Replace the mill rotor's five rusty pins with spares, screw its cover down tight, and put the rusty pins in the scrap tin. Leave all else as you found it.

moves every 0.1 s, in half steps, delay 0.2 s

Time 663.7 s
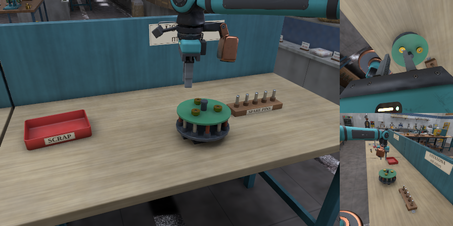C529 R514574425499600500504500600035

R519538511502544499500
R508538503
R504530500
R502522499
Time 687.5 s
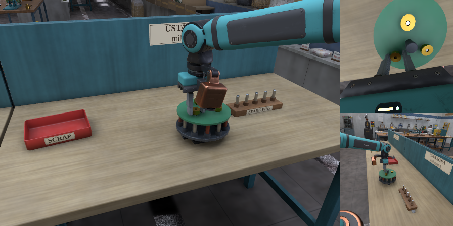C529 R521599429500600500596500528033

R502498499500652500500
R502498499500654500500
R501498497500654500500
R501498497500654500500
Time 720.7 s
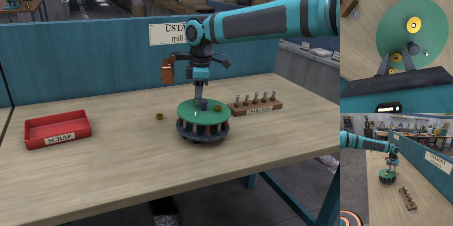C529 R524600448500600500486500401033

R502498499500652500500
R502498499500652500500
R501498497500654500500
R501498497500654500500
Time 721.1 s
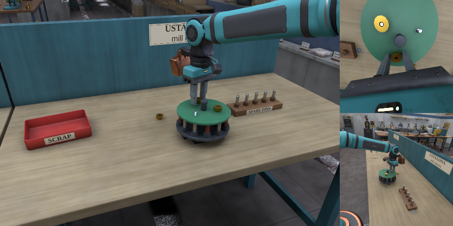C529 R524600448499600499418499442033

R501496497499654498500
R501496497499652498500
R499498498499652498500
R499498498499652498500
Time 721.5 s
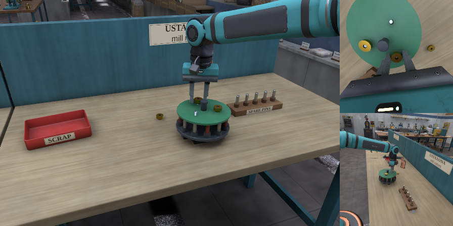C529 R524600448499600500402499520033

R499498498500654500500
R502498499500654500500
R502498499500654500500
R502498499499652498500
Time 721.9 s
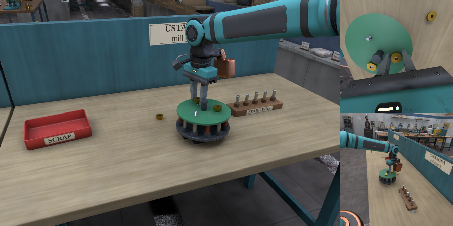C529 R524600448499600500439500579033

R501498497499652498500
R501498497499646498467
R501498497500580500500
R501498497500492500500
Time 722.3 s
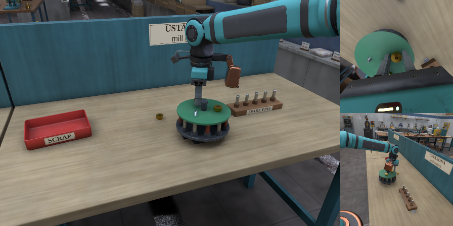C529 R524600448500600500525500597032

R501498497500412500500
R501498497500368500500
R501498497500352500500
R501496497500348500500
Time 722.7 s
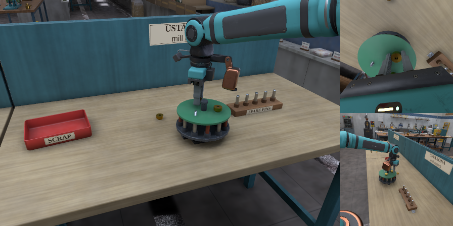C529 R524600448500600500526500596026

R501496497500348500500
R501496497500346500500
R501496497500346500500
R501498497500346500500
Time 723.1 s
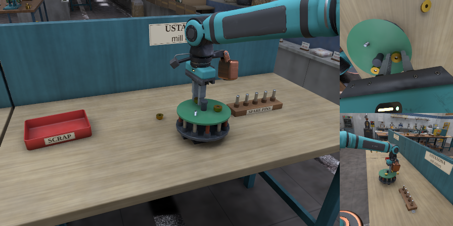C529 R524600448500600500449500586026

R501498497501348502500
R501498497500348500500
R501498497500348500500
R501498497500346500500
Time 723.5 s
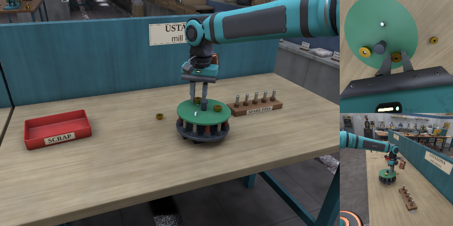C529 R524600448500600500405500531026

R501498497500346500500
R501498497500346500500
R501498497500346500500
R501498497500348500500
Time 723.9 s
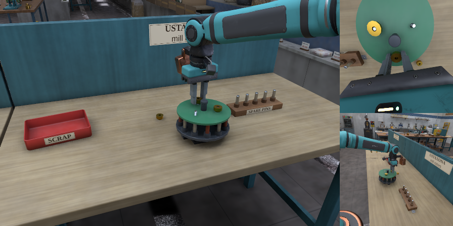C529 R524600448500600500417500444026

R501498497500348500500
R501498497500348500500
R501498497500346500500
R501496497500346500500
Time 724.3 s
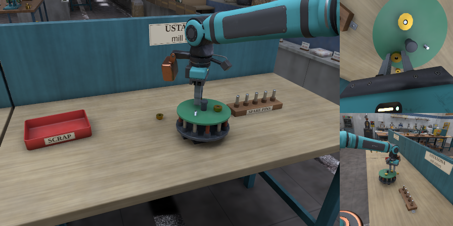C529 R524600448500600500484500401026

R501496497500346500500
R501496497500346500500
R501494497500346500500
R501494497500348500500
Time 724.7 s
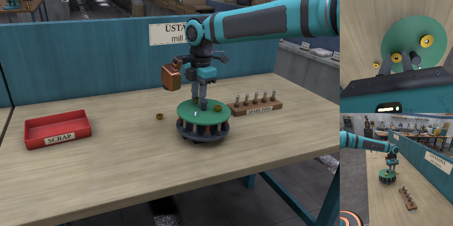C529 R524599448500600500561500421026

R501492497500348500500
R501494497500348500500
R501494497500360500500
R501496497500400500500
